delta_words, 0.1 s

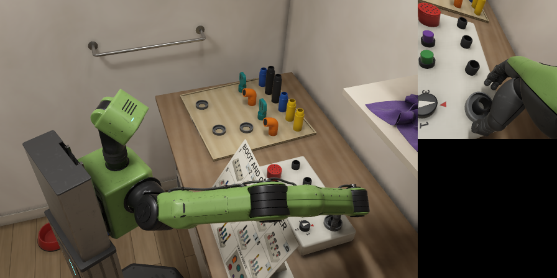R 380 1093 843, -9 100 0, 32 3 95, 69, tips 15 4 124, 24 88 125, 6 89 126, -10 40 66. Base. Camera 1187, -1 67 75, 100 2 0

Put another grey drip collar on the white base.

R right 4 up 34 near 5 ccw 3 open 3t500498500i500503500m500502500r500500500 B500500500
